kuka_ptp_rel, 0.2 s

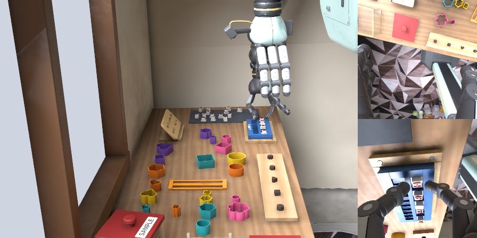R joints 36 92 -88 116 -37 -6 -66, 249 -420 50, 0 23 -97, -99 15 3, 21, tips 0 -20 145, 23 102 130, 0 19 147, -23 98 133. L joints -14 135 16 125 -60 32 -124, 417 356 409, 0 0 -100, 0 -100 0, 126, tips 0 76 145, 23 -74 147, 0 -74 147, -23 -74 147. Torso joints 801. Base. Camera 688 1465 726, -6 -94 -33, -100 8 -5

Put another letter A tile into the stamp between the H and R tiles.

R: PTP_REL {A1 0.32, A2 1.03, A3 0.53, A4 1.16, A5 -0.78, A6 0.13, A7 0.40}
R: GRIP(21.1)
R: SET_ring({ring_x 0.0, ring_y 1.0, ring_z -1.1})
L: PTP_REL {A1 0.05, A2 -0.04, A3 -0.03, A4 0.04, A5 -0.02, A6 -0.02, A7 -0.01}
